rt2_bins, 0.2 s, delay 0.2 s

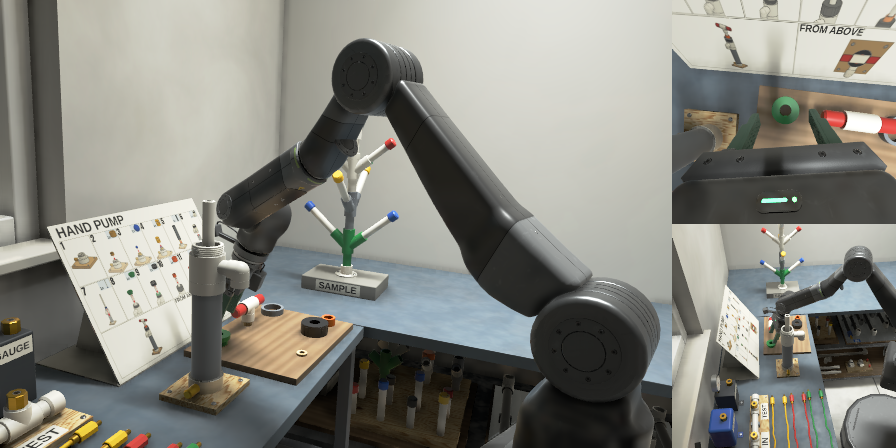R 727 92 82, 29 23 -93, 61 -79 0, 70. Base. Camera -146 614 476, 72 -67 -20, -67 -74 6

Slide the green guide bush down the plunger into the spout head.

0 128 128 125 128 128 128 93 128 128 128
